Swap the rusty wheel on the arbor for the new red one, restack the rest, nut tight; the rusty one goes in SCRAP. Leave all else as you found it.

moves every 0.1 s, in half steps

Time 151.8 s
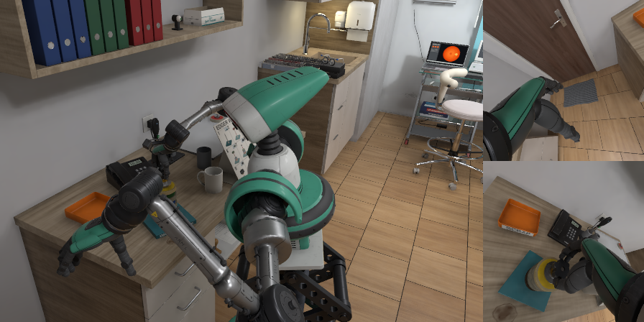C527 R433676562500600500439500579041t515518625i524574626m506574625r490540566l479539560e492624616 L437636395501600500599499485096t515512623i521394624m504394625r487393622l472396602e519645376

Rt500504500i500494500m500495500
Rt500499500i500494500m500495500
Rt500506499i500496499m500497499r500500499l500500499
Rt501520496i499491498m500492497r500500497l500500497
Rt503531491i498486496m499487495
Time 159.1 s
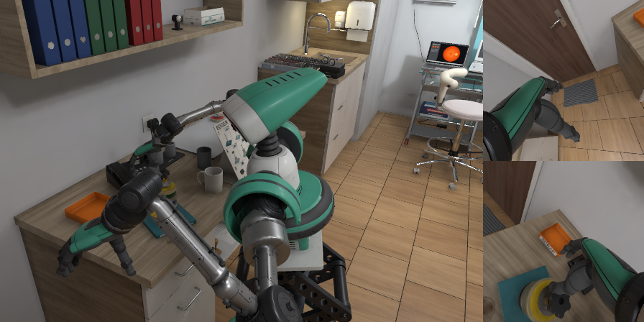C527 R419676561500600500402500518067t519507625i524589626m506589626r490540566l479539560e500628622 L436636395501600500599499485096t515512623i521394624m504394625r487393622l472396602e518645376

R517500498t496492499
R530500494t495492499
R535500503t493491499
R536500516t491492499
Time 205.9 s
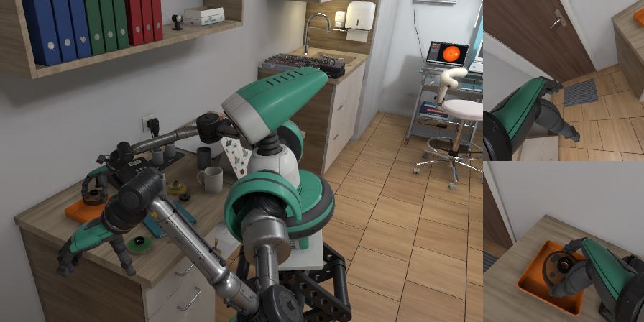C527 R364710571486594469410501544082t516499625i523595626m507596625r490543556l478542551e474647599 L436636395501600500599499485096t515512623i521394624m504394625r487393622l472396602e519645376

R481512503500508503500
hold
R501496501501502501500
hold
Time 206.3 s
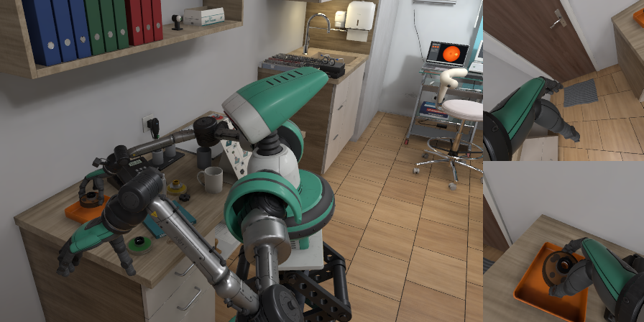C527 R362711571484594470412500548082t516499625i523595626m507596625r490543556l478542551e472648596 L436636396501600500599499485096t515512623i521394624m504394625r487393622l472396602e519645376

hold
hold
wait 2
R500494500t500528500
hold
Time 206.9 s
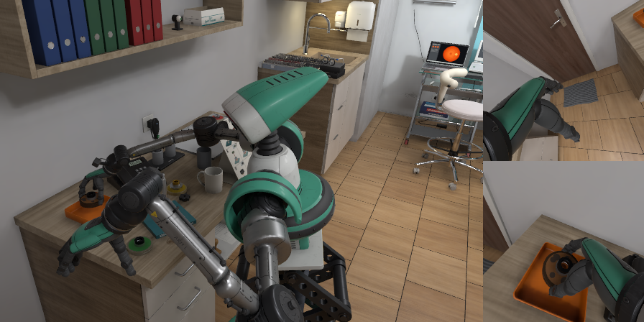C527 R361711571484594470412500548082t515499625i523595626m507596625r490543556l478542551e472648596 L436636395501600500599499485096t515512623i521394624m504394625r487393622l472396602e519645376

hold
hold
R504512502
R507528505
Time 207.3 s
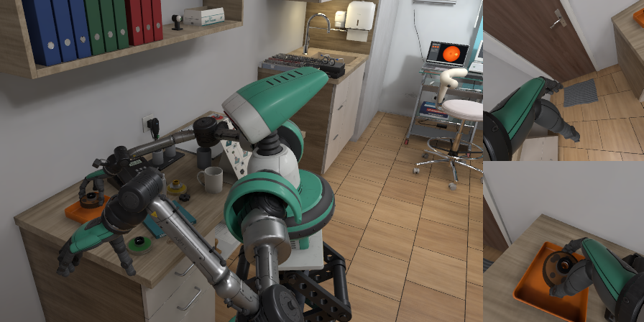C527 R362713572484594470412500548082t515499625i523595626m507596625r490543556l478542551e472648596 L436636395501600500599499485096t515512623i521394624m504394625r487393622l472396602e519645376

R504544504
R501548501
R503544500
R501528501
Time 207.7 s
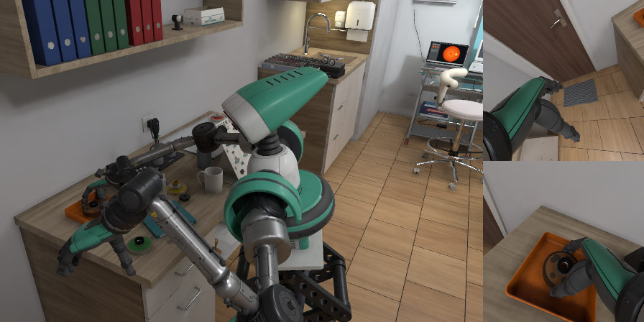C527 R362724572484594470412500548082t514499625i523595626m507596625r490543556l478542551e472653594 L436636395501600500599499485096t515512623i521394624m504394625r487393622l472396602e519645376

R500512500t503528500m500485499
hold
hold
hold
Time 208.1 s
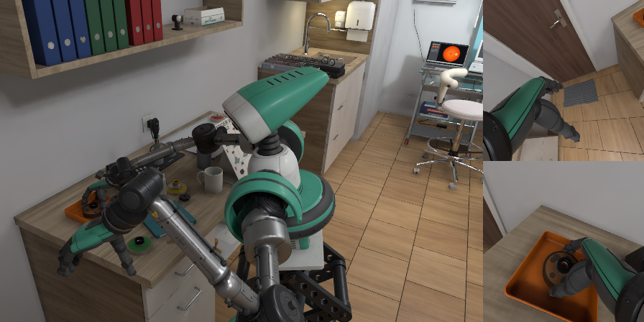C527 R362724572483594470412499548082t515499625i523595626m506596625r490543556l478542551e472654594 L437636395501600500599499485096t515512623i521394624m504394625r487393622l472396602e519645376

R503504500t501514501i499493501m500493500
Rt499500500i500501500m500500501
Rt500499500m500501500
Rt500499500i500501500m500501500
Rt500499500i500502500m500502500
R500504500t500498500i500502500m500503500
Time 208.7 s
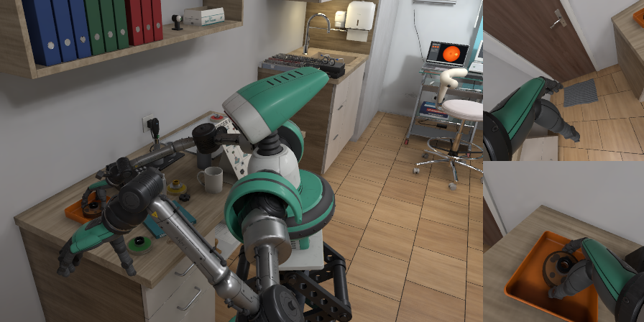C527 R362724572483594470412499548088t515496624i523598625m507598625r490543556l478542551e472654594 L437636395501600500599499485096t515512623i521394624m504394625r487393622l472396602e519645376

Rt500495499i500503500m500506500r500498504l501498502
Rt500496500i500504500m499507501r500499503l500499503
Rr500498506l501498505
Rm499504500r500499504l500499504
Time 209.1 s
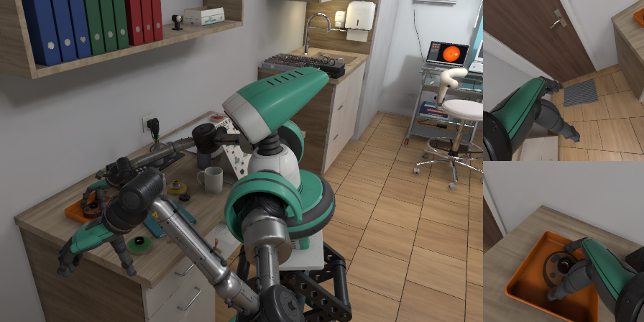C527 R362724572483594470412499548096t515491624i523603625m507604626r490541561l478540555e472654594 L437636395501600500599499485096t515512623i521394624m504394625r487393622l472396602e519645376

Rm499502500r500500504
Rr500500502l500500502
Rr500500502
Rm499500500r500500502l501500502
R501496501r500500502
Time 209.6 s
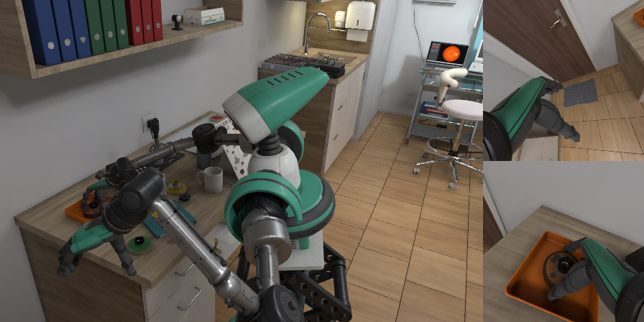C527 R362724572483594470412499548096t515491624i523603625m507605625r490541565l478540558e472654594 L437636395501600500599499485096t515512623i521394624m504394625r487393622l472396602e519645376

R501482501m499499500r500499501
R500470503r500499501l500499501
R499468501m500498500
R500476500
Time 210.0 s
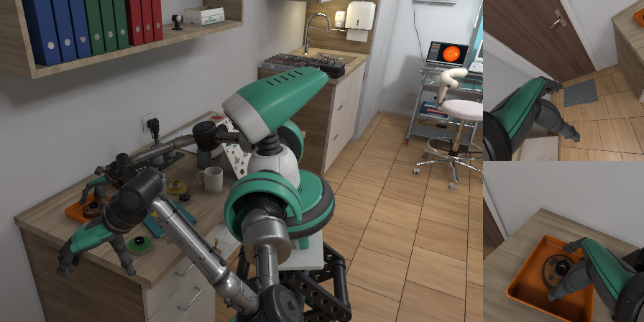C527 R362719572483594470412500548096t515491624i523603625m506604625r490540566l479539560e472652595 L437636395501600500599499485096t515512623i521394624m504394625r487393622l472396602e519645376

R500488500
hold
hold
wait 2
Rt500504500i500499500m501497500
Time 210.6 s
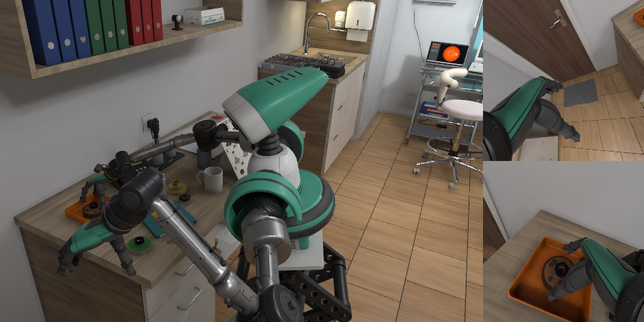C527 R362718572484594470412500548096t515491624i523603625m506603625r490540566l478539560e472651595 L437636395501600500599499485096t515512623i521394624m504394625r487393622l472396602e519645376

Rt500509500i500493500m501491500
Rt500512500i500489500m500488500
Rt500512500i500490500m500488500
Rt500513500i500490500m500488500
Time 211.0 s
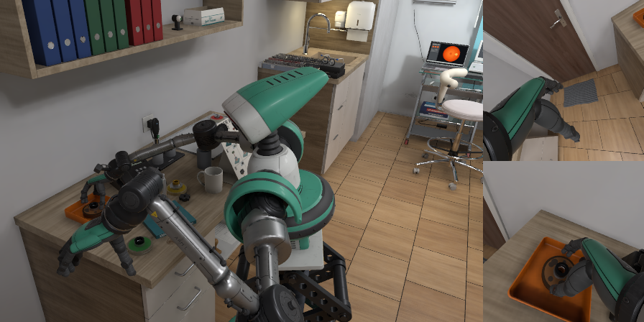C527 R362718572484594470412500548072t515504624i523591626m506590625r490540566l478539560e472651595 L437636395501600500599499485096t515512623i521394624m504394625r487393622l472396602e519645376

Rt500514500i500489500m500488500
Rt500513500i500490500m500488500
Rt500510500i500489500m500488500
Rt500509500i500488500m500489500
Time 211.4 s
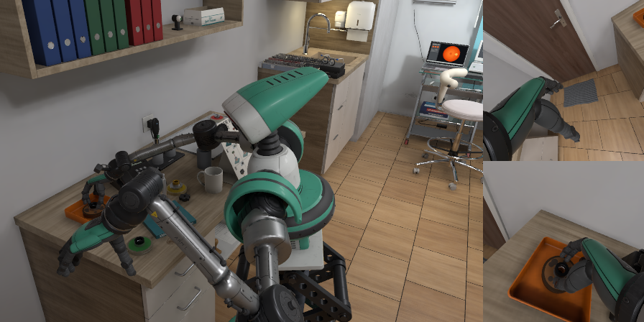C527 R362718572484594470412500548042t515520624i523578626m506575625r490540566l478539560e472651595 L437636395501600500599499485096t515512623i521394624m504394625r487393622l472396602e519645376

Rt500503500i500492500m500495500
Rt500503500i500494500m500496500
Rt500503499i500497499m500497499
Rt501513497i500493498m500493498r500500497l501501498
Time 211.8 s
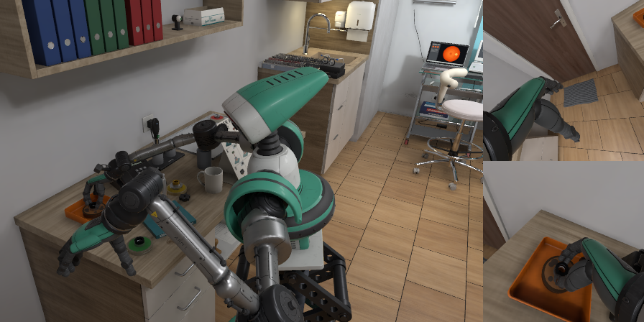C527 R362718572484594470412500548029t515524624i523568626m506569625r490540566l478539560e472651595 L437636395501600500599499485096t515512623i521394624m504394625r487393622l472396602e519645376

Rt501519494i499491497m499490496
Rt501516496r500500497l501500497
Rt500511497i499496499m500491497r500500497l501500497
Rt499507499i500498500m501493498r500500497
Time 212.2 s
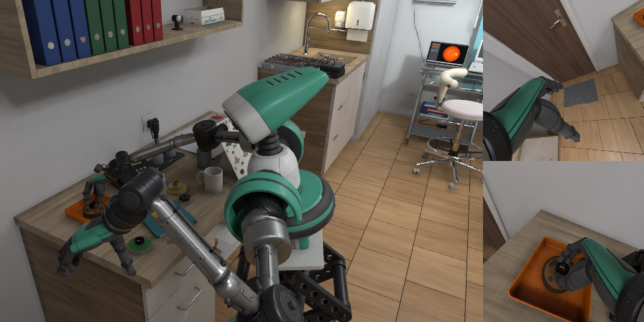C527 R362718572484594470412500548025t516527624i523565624m506568625r490540562l479539556e472651595 L437636395501600500599499485096t515512623i521394624m504394625r487393622l472396602e519645376

Rt499506499r500500497l500500498
R500496500i500498500m500494498r500500497l500500498
R500482500t500506499i500499500m500495499l500500498
R503464503t500505499i499500500m500496499r500501498l500501498
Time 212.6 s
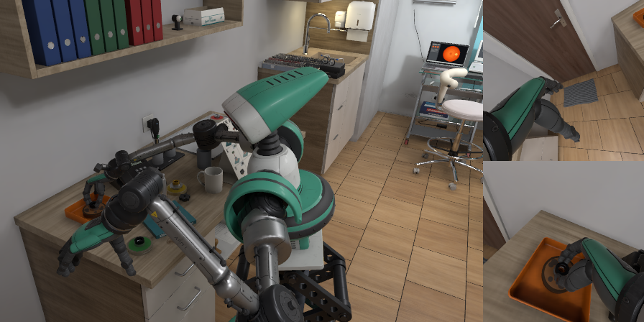C527 R362716572484594470412500548026t515526624i524565625m507568625r490540559l479539554e472650596 L436636395501600500599499485096t515512623i521394624m504394625r487393622l472396602e519645376

R514450515t500504499
R528448531t500503499i500501500m500496499r499502500l500501500
R546452553
R559460571t500504500i500499500e559470571
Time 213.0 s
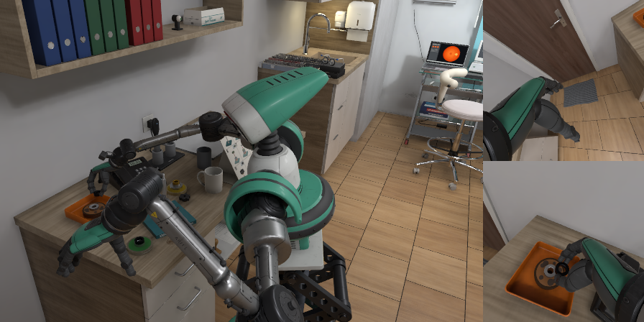C527 R368706579483594470412500548027t515525624i524567625m507568626r490542558l478541553e478645605 L436636395501600500599499485096t515512623i521394624m504394625r487393622l472396602e519645376

R565462579t500507499i500498500m499495498
R567462579t501509498i500497499m499494498r500501499l500500499
R567462579500498500500i500497499r500501498l500501498
R567462579t500506499
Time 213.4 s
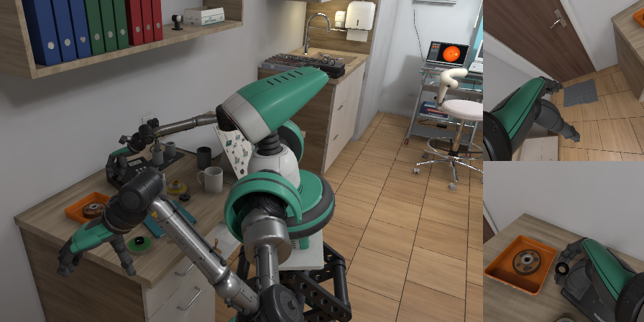C527 R382698596483594470412499548026t516526624i524565625m506568625r490543557l478541552e494640620 L437636395501600500599499485096t515512623i521394624m504394625r487393622l472396602e519645376

R567462579i500499500
R567462579l501500501
R566462581r500500501
R566462581t500505499m501495499
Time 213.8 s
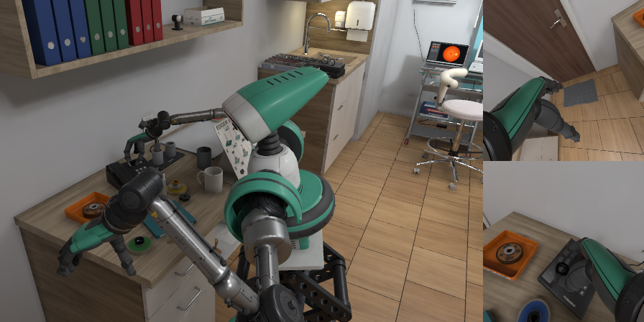C527 R396689613483594470412499548026t516525624i524565625m506568625r490543557l478542552e511639628 L437636395501600500599499485096t515512623i521394624m504394625r487393622l472396602e519645376

R567462579i499500500m501496499r500499501l500499501
R567462579t499504499r500499502l500499501
R563464578t499503499l500499502
R558466572r500500502
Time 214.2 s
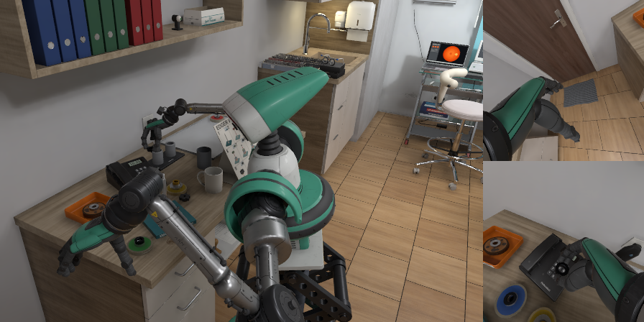C527 R410681631483594470412500548027t515525624i523566625m507568626r490542559l478541553e526639631 L437636395501600500599499485096t515512623i521394624m504394625r487393622l472396602e519645376

R546474556
R531482537t500505500l501500501
R516492518
Rt501506499l501500500
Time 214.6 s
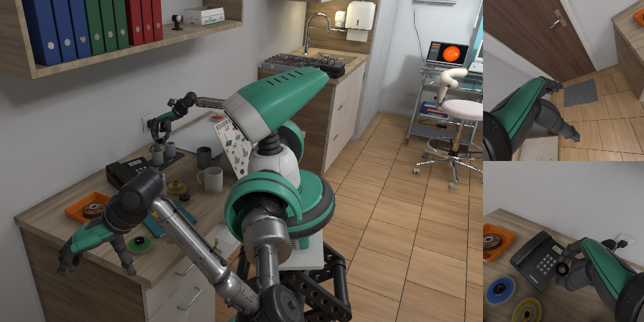C527 R418677639484594469412500548027t515524625i523566625m507568626r490542560l479540555e532639632 L437636395501600500599499485096t515512623i521394624m504394625r487393622l472396602e519645376

Rt501505499
hold
R500498500t500503499
Rr500499501l500500501
Rt499502499i501500500m499497499
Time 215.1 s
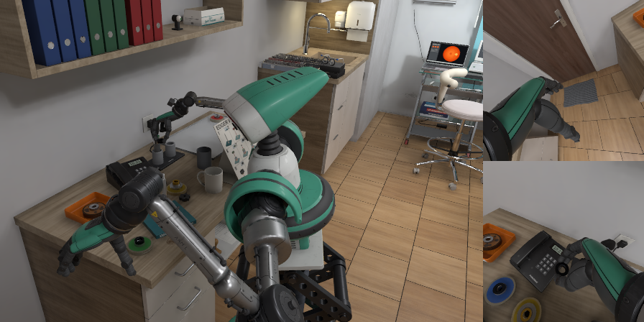C527 R418677639484594470412500548027t516524624i523566625m507567626r490541561l479540555e532639632 L437636395501600500599499485096t515512623i521394624m504394625r487393622l472396602e519645376

Rt500505499m499496499 B498498502
B495495504
Rt500506500i499499500r500500499l500500499 B493492506
Rt500506499 B491489507
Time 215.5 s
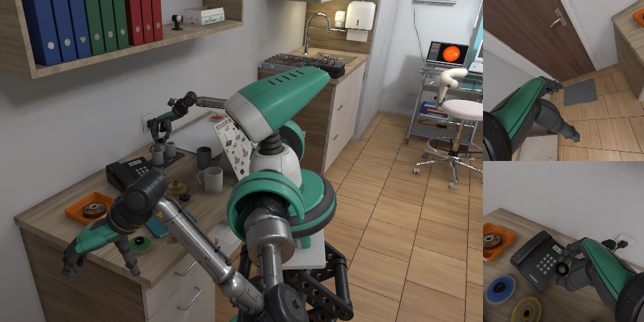C527 R418677640484594469412500547027t515525624i524566625m506568626r490541561l478540555e532639633 L440636396501600500599499486096t515512623i521394624m504394625r487393622l472396602e522645377

Rt500505499m500495498r500501498 B488486509
Rt500504499i500499500m500496498r500501499 B486483511
B484481513
Rt499503500r500500501 B482478515
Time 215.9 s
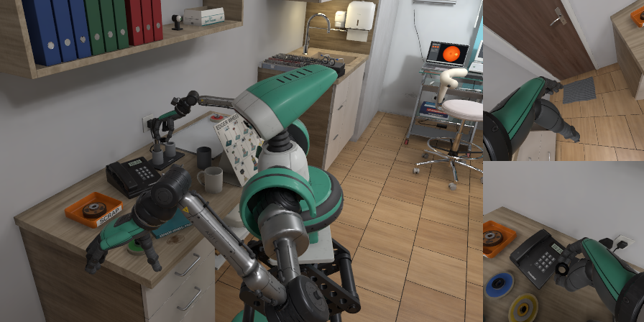C527 R421677642485594469410500544027t515525624i523565625m506567625r490542560l478540555e535639639 L450636399501600500599499489096t515512623i521394624m504394625r487393622l472396602e533645383

Ri501500500m500497499l501500501 B480476517
Rr500499501 B478473518
Rt500503499i500501500r500499501 B476471519
Rr500500502l500500501 B474469521
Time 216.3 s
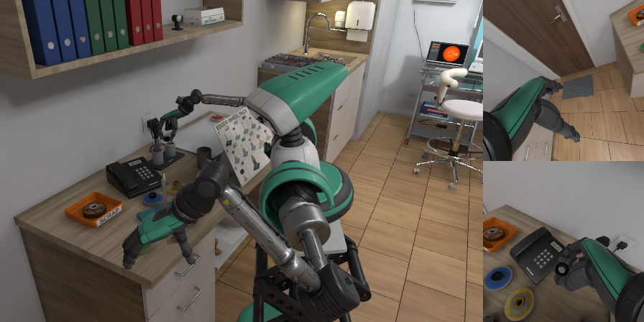C527 R424677645487594468408500539027t515524625i524566625m506567625r490541561l479540555e538639648 L467636404501600500600499495096t515512623i521394624m504394625r487393622l472396602e550645393

Rt500502499m500498500r500500502 B472467523
Rt500503500l500499501 B471465524
Rt500505499i500499500m500496499 B470463524
Rt500506499r500500499l500500499 B469462525
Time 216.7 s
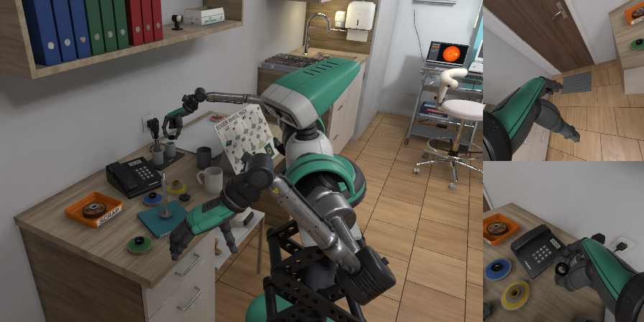C527 R429677650489594467405500532027t515524624i524566625m506568626r490541563l479539557e542639661 L489636412501600500600499502096t515512623i521394624m504394625r487393622l472396602e573645407

Rt500505499r500500498 B467460527
Rt500504500 B466459528
Rt500503500 B466458528
B465457529
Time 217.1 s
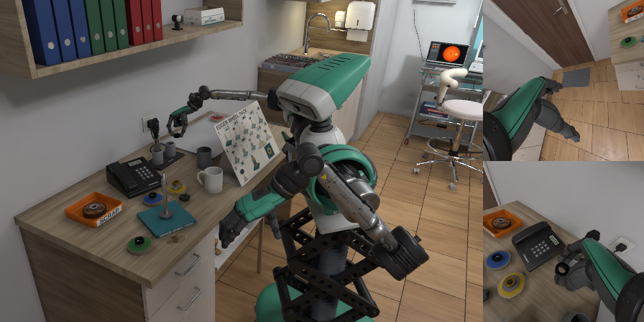C527 R434677655492594467403500524027t515524625i524566625m506568626r490541561l478540555e546639676 L513636424501600500599499510096t515512623i521394624m504394625r487393622l472396602e597645425

Rt500502499m500497499r500500501l501500501 B464456530
Rr500500502 B464456530
Ri500501500l500500502 B464455529
Rt500502500 B463455530
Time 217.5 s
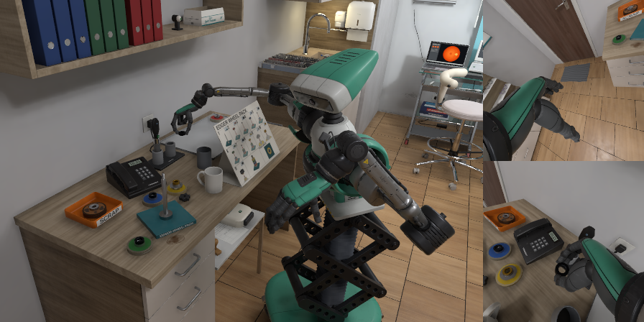C527 R439677662495594466401500515028t515524624i524566625m506567626r490541563l479540557e548639693 L539636439501600500598499519096t515512623i521394624m504394625r487393622l472396602e622645448

Rt500504500i500499500l500500501 B463455530
Rt500506499m500496499l501500499 B464456530
Rt500505499r500500499 B465456529
Rt500504499m500497499 B465457529
